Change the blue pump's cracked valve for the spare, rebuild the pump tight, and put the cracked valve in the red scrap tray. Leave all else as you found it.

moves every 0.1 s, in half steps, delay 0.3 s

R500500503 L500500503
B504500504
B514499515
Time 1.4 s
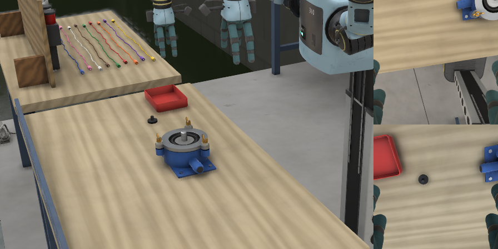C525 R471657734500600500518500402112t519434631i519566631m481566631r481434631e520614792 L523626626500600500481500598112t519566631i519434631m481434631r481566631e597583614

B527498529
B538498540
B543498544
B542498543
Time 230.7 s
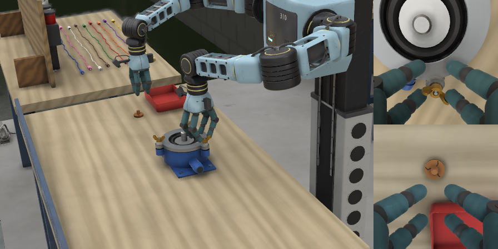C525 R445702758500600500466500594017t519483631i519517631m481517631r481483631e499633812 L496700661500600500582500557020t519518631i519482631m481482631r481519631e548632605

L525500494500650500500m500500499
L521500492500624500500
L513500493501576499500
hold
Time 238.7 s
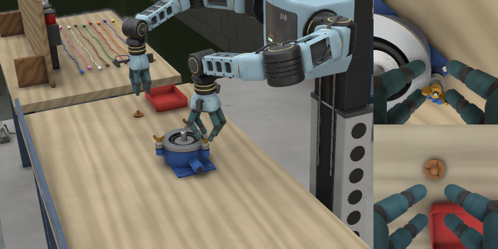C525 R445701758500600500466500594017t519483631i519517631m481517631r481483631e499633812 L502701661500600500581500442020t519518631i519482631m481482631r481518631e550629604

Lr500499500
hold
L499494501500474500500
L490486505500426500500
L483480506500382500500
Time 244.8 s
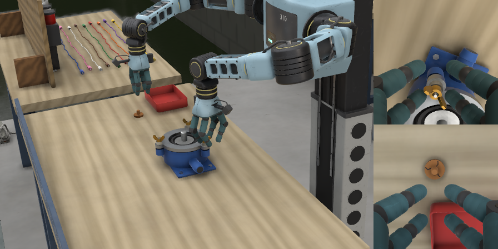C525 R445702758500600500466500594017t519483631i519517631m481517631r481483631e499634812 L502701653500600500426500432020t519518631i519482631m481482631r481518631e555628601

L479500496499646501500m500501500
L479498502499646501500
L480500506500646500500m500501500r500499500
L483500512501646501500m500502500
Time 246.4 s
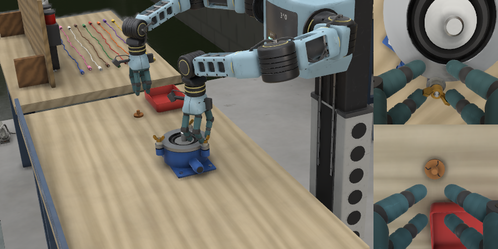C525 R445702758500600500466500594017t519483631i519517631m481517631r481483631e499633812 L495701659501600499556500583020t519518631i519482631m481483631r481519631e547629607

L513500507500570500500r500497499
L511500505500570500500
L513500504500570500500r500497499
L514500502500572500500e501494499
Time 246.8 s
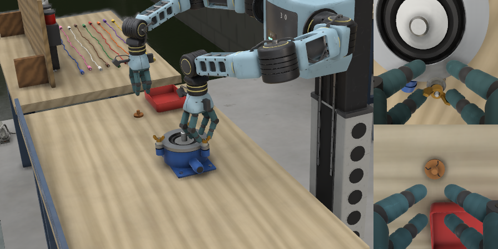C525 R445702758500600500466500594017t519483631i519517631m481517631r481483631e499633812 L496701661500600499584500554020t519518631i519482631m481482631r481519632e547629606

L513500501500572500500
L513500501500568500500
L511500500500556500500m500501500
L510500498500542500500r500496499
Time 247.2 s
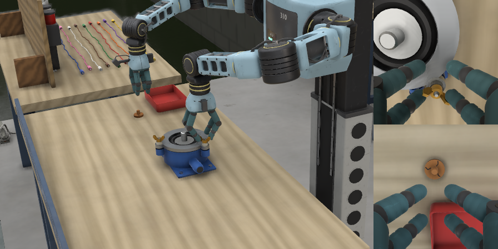C525 R445701758500600500466500594017t519483631i519517631m481517631r481483631e499633812 L498701662500600499599500515020t519518631i519482631m481481631r481519631e548628606

L507500498500530500500
L507500498500526500500
L506500497500524500500
L506500497501524499500m500502499
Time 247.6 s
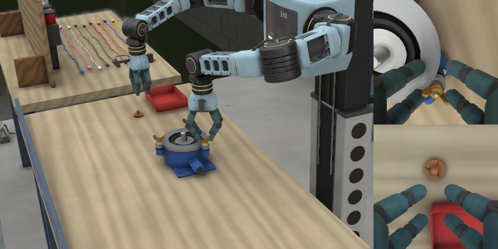C525 R445702758500600500466500594017t519483631i519517631m481517631r481483631e498632812 L499701662500600499599500487020t519518631i519482631m481481631r481519631e548628605

L504500498501524499500
L506500497500526500500r500496498
L501500499500500500500
Lm500503500
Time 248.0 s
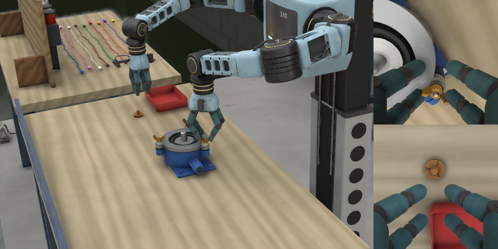C525 R445702758500600500466500594017t519483631i519517631m481517631r481483631e499632812 L500701661500600499596500473020t519518631i519482631m481481631r481519631e549628605

Lr500495499
hold
hold
L504496498
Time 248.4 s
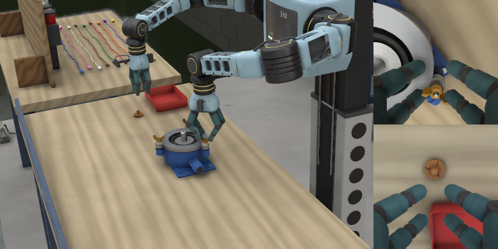C525 R445702758500600500466500594017t519483631i519517631m481517631r481483631e499633812 L500701661500600500595500469020t519518631i519482631m481481631r481518631e549628605

L504484498
L503470500501494501500
L499462504501462501500m500503499
L496462510500422500500
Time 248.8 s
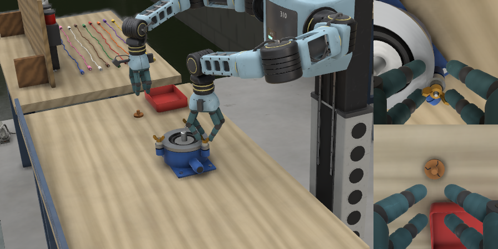C525 R445702758500600500466500594017t519483631i519517631m481517631r481483631e499632812 L500701661500600500596500471020t519518631i519482631m481482631r481518631e549628605

L494472519500386500500m500501499r500501500
L491482524500368500500m500499500r500503501e479488519
L490490529500358500500e477492522
L488494530500356500500e475490526
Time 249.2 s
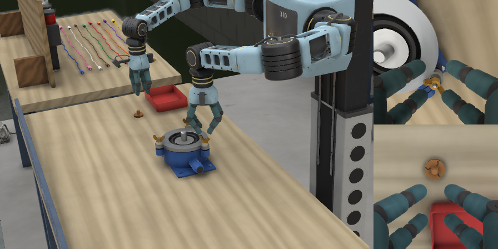C525 R445701758500600500466500594017t519483631i519517631m481517631r481483631e499632812 L499695663500600500600500506020t519518631i519482631m481484631r481515630e548626605

L490498531500354500500
L490498531500354500500m500499500r500501500
L490496531500354500500
L488498530500352500500
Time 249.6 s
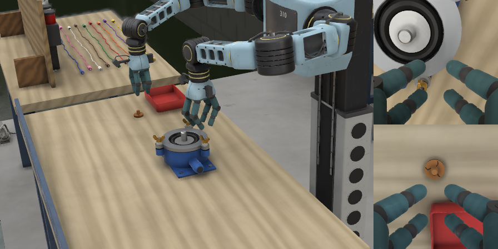C525 R445702758500600500466500594017t519483631i519517631m481517631r481483631e499633812 L497694668500600500563500578020t519518631i519482631m481483631r481517631e544624609

L488500530500354500500
L488500530499354501500
L490500531499354501500
L490500531499354501500e480496528
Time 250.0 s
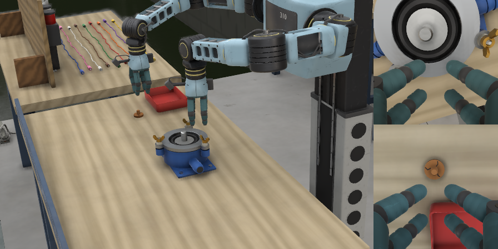C525 R445701758500600500466500594017t519483631i519517631m481517631r481483631e499633812 L495693673501600500482500598020t519518631i519482631m481482631r481518631e540624614

L490502531500354500500e478492532
L488504530501354501500
L488506530500352500500
L490510529500356500500
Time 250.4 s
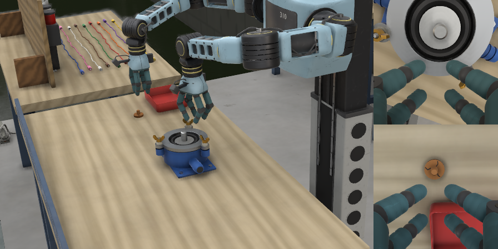C525 R445701758500600500466500594017t519483631i519517631m481517631r481483631e499632812 L492694679501600499414501551020t519518631i519482631m481482631r481518631e537624619

L492518523500372500500
L495528514500394500500
L499532507499432501500
L501530501
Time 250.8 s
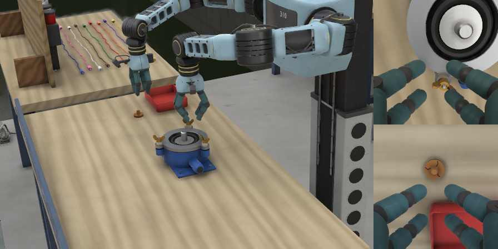C525 R445702758500600500466500594017t519483631i519517631m481517631r481483631e499632812 L490695684501600500404501471020t519518631i519482631m481482631r481518631e534624623

hold
L504508498501498501500
hold
hold
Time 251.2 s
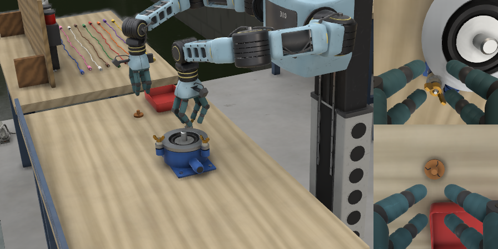C525 R445702758500600500466500594017t519483631i519517631m481517631r481483631e499632812 L489700685501600500417500444020t519518631i519482631m481482631r481518631e533625625

hold
L496500496500544500500
L487500493500590500500
L481500494500624500500
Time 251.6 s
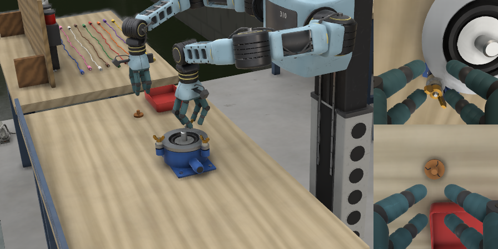C525 R445702758500600500466500594017t519483631i519517631m481517631r481483631e499632812 L490701685500600500417500444020t519518631i519482631m481482631r481518631e533626625

L480500495501634501500
L480500498501636501500
L482500502501638501500
L482498508500638503500
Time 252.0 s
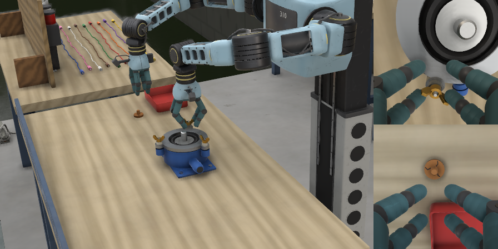C525 R445702758500600500466500594017t519483631i519517631m481517631r481483631e499632812 L487701684501600500400501500020t519518631i519482631m481481631r481518631e532627626

L483498512500638503500
L486498515500638503500m500502500
L491500516500638500500
L494500519500638500500r500499500
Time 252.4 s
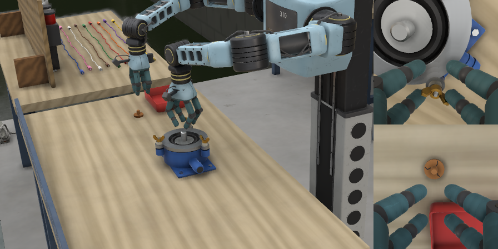C525 R445702758500600500466500594017t519483631i519517631m481517631r481483631e499632812 L483701686501600500430500571020t519518631i519482631m481481631r481519631e531629628

L498500520501636501500
L502500518501620501500
L503500514501600501500r500497500e493498510
L506500511501584501500r500497499
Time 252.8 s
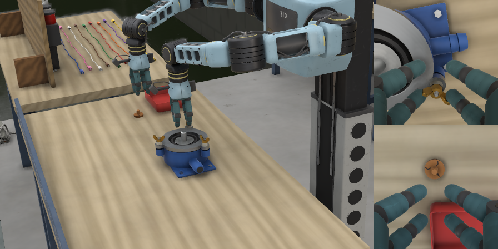C525 R445701758500600500466500594017t519483631i519517631m481517631r481483631e498632812 L482701689501600500502500600020t519518631i519482631m481482631r481520631e530630631

L506498511501574501500
L506498508501560501500r500496499
L506500505500544500500
L504500504500532500500r500496499
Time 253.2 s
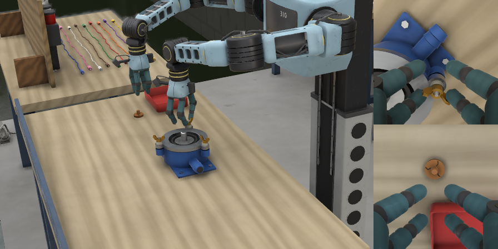C525 R445701758500600500466500594017t519483631i519517631m481517631r481483631e498632812 L482701691501600500549500587020t519518631i519482631m481482631r481520632e529630632

L503500503499526501500
L504498501501526501500r500495499
L504498501501526501500
L506500503501526501500
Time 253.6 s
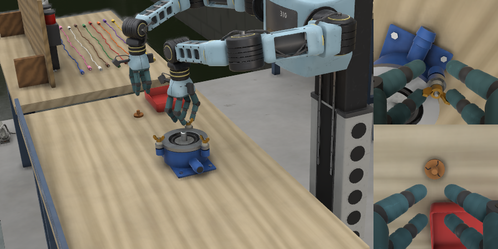C525 R445701758500600500466500594017t519483631i519517631m481517631r481483631e498632812 L483701692501600499570500571020t519518631i519482631m481482631r481520632e529630633

L506500503500526500500r500494498
L501500499500500500500
Lr500494498
Lr500494498
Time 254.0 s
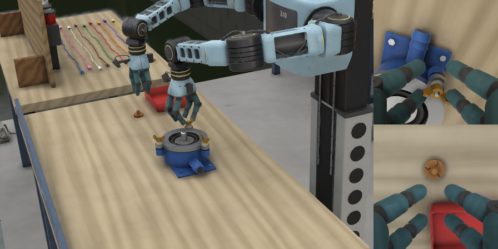C525 R445701758500600500466500594017t519483631i519517631m481517631r481483631e498632812 L484701692500600500580500560020t519518631i519482631m481482631r481519632e529630633

L501498499r500494498
hold
Lr500494498
L501490499
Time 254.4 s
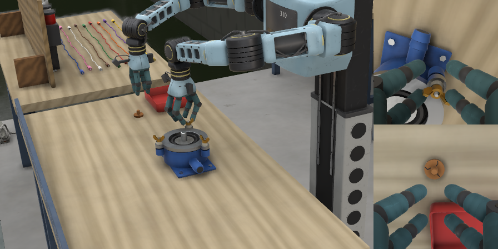C525 R445702758500600500466500594017t519483631i519517631m481517631r481483631e498632812 L484701692500600500577500563020t519518631i519482631m481482631r481519631e529630633

L501476499501500501500
L498464490501478501500
L495456479501442501500r500494498
L489464465500406500500r500498499
L483476454500380500500m500500499r500503501
L477488446499366499500m500499500r500504502
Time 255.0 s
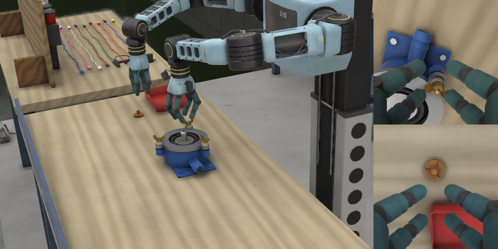C525 R445702758500600500466500594017t519483631i519517631m481517631r481483631e498632812 L483697692500600500573500568020t519518631i519482631m481482631r481515630e530628631

L476494441499360499500m500499500
L476498441500358500500r500502501
L476498441499358501500
L477500443499358501500r500501500
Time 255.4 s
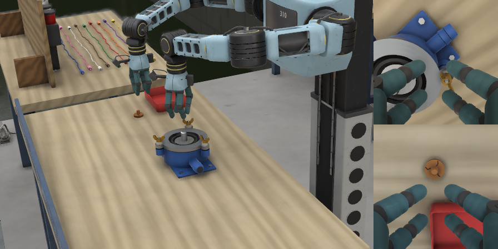C525 R445701758500600500466500594017t519483631i519517631m481517631r481483631e498632812 L480693685500600500524500597020t519518631i519482631m481483631r481516630e531626629

L477500443500358500500e507490490
L476500441500358500500e507490490
L476498441500360500500e504492493
L476502441499360499500e501504496
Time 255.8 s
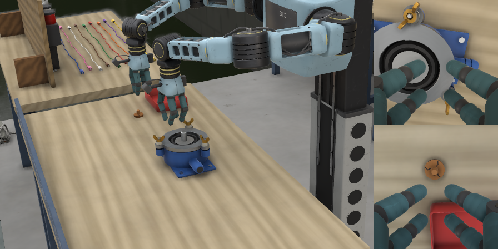C525 R445702758500600500466500594017t519483631i519517631m481517631r481483631e499632812 L475693674500600500436500577020t519518631i519482631m481482631r481518631e533626625

L477508443499360499500e503504497
L481518450500370500500e499510499
L485528461499390501500
L492534476499424501500
